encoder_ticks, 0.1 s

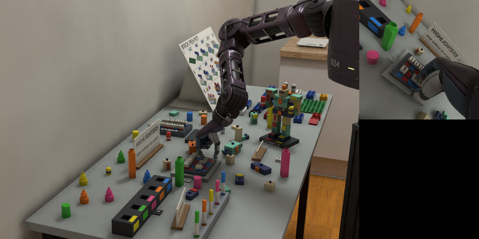R joints 55 65 -103 120 23 -75 123, 359 -281 836, -10 10 -99, 69 -71 -14, 17, tips 13 18 105, 13 59 105, 6 37 62, -8 34 55, -18 32 50. Torso joints 752. Base. Camera 1092 1074 1519, -40 -85 -35, -91 42 1
2670,2789,879,3408,2315,1196,3443,17,13,18,105,13,59,105,6,37,62,-8,34,55,-18,32,50,752,0,0,2048

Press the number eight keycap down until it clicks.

2666,2786,879,3401,2312,1201,3444,17,13,19,105,13,59,105,6,37,62,-8,33,56,-18,33,50,752,0,0,2048
